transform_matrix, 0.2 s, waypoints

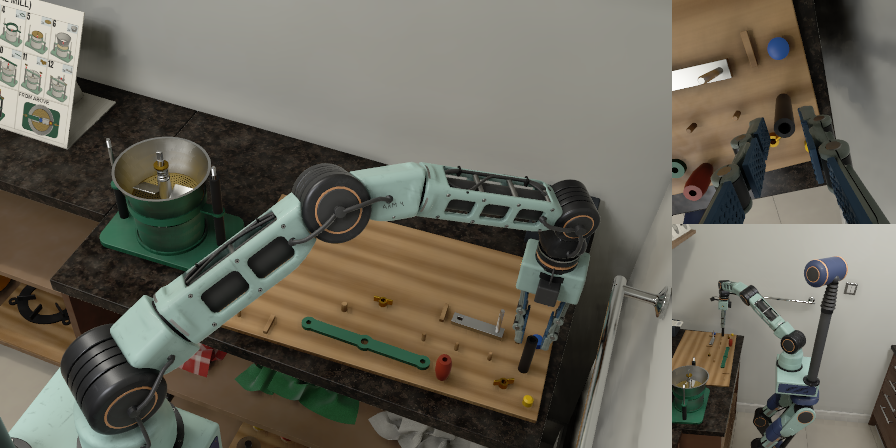R 473 -488 930, -1 -1 -100, 4 -100 1, 30. Base. Camera -432 -477 2013, 66 25 -71, 38 -92 2
matrix: 0.999 0.040 -0.008 0.473 0.040 -0.999 -0.013 -0.488 -0.009 0.013 -1.000 0.930; gripper: 0.030
base: 0.000 0.000 0.000

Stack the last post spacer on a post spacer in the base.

matrix: 0.999 0.040 -0.009 0.473 0.040 -0.999 -0.003 -0.489 -0.009 0.003 -1.000 0.927; gripper: 0.000
